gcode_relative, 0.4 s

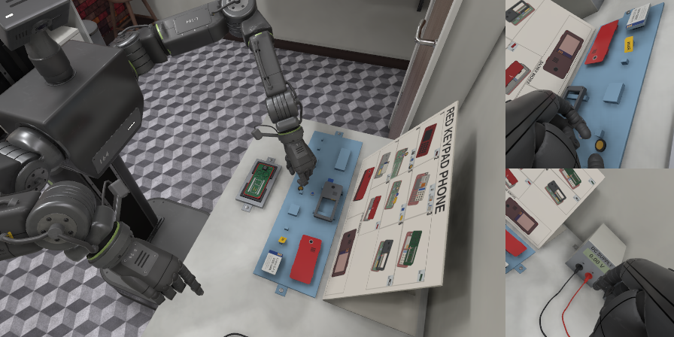R 475 -287 239, 0 0 -100, 100 0 0, 61, tips 13 -11 103, 13 89 104, 5 37 63, -9 34 56, -18 33 50. L 565 115 37, -3 2 -100, -78 63 3, 10, tips 14 -24 91, 15 -56 92, 5 -37 62, -8 -34 55, -17 -33 50. Camera 702 -399 760, -28 55 -78, 93 37 -7

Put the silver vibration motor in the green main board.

T1 G91 G1 X0.3 Y0.1 Z-0.1 A0.0 B0.0 C0.0 S61.1
T2 G91 G1 X29.6 Y-7.7 Z-15.6 A-0.3 B-0.3 C-13.3 S10.0
